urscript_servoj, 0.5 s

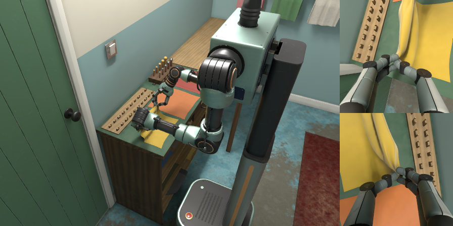R joints -3 -8 98 13 -73 1, 491 -115 888, 38 34 -86, 93 -14 35, 0, tips 0 -5 143, 12 7 145, -12 7 145. L joints -5 -7 98 22 -71 1, 479 94 887, 38 -45 -81, -93 -19 -33, 0, tips 0 3 142, 12 -3 145, -12 -4 145. Torso joints 861. Base. Camera -90 890 1828, 33 -68 -66, -89 -45 1
servoj([-0.0507, -0.1423, 1.7133, 0.2262, -1.2759, 0.0147]) # right
rq_move(255) # right
set_thumb([0.000, -0.005, 0.143]) # right
set_index([0.012, 0.007, 0.145]) # right
set_middle([-0.012, 0.007, 0.145]) # right
servoj([-0.0865, -0.1246, 1.7093, 0.3825, -1.2358, 0.0139]) # left
rq_move(255) # left
set_thumb([0.000, 0.003, 0.142]) # left
set_index([0.012, -0.003, 0.145]) # left
set_middle([-0.012, -0.004, 0.145]) # left
set_torso([0.861])
set_base([0.000, 0.000, 0.0000])

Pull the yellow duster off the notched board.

servoj([-0.1310, -0.1414, 1.7416, 0.2452, -1.1862, -0.0113]) # right
set_thumb([0.000, 0.013, 0.132]) # right
set_index([0.012, -0.007, 0.138]) # right
set_middle([-0.012, -0.008, 0.137]) # right
servoj([-0.1686, -0.1315, 1.7335, 0.4025, -1.1402, -0.0243]) # left
set_thumb([0.000, -0.014, 0.132]) # left
set_index([0.012, 0.011, 0.137]) # left
set_middle([-0.012, 0.012, 0.137]) # left
set_base([0.000, 0.000, -0.0004])
